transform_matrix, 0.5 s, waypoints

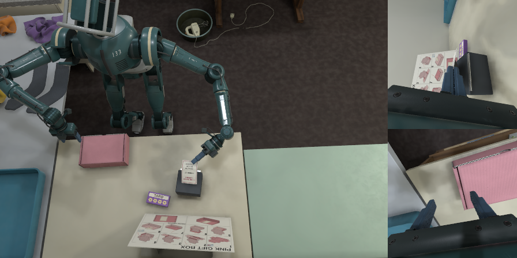R 462 -196 142, 19 2 -98, -4 100 1, 73. L 554 423 130, 63 -74 -22, -14 17 -98, 0. Base. Camera 929 513 1512, -36 -7 -93, -4 100 -5
right matrix: -0.982 -0.037 0.187 0.462 -0.035 0.999 0.016 -0.196 -0.188 0.009 -0.982 0.142; gripper: 0.073
left matrix: -0.761 -0.144 0.633 0.554 -0.649 0.169 -0.742 0.423 0.000 -0.975 -0.222 0.130; gripper: 0.000
base: 0.000 0.000 0.000

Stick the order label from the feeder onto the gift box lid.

right matrix: -0.994 -0.076 0.077 0.539 -0.075 0.997 0.015 -0.123 -0.078 0.009 -0.997 0.137; gripper: 0.036
left matrix: -0.759 -0.150 0.634 0.530 -0.651 0.179 -0.738 0.329 -0.003 -0.972 -0.233 0.181
